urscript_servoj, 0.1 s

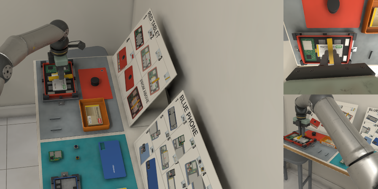R joints 24 57 -15 52 13 72 48, 634 -355 924, 0 -1 -100, -100 -9 0, 15. Torso joints 497. Base. Camera -677 -301 2106, 68 -21 -70, -21 -97 9
servoj([0.4228, 1.0003, -0.2674, 0.9054, 0.2317, 1.2573, 0.8370])
rq_move(221)
set_torso([0.497])
set_base([0.000, 0.000, 0.0000])

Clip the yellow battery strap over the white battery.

servoj([0.4047, 1.0131, -0.2779, 0.9232, 0.2478, 1.2321, 0.9208])
rq_move(255)
set_base([0.000, 0.000, -0.0001])
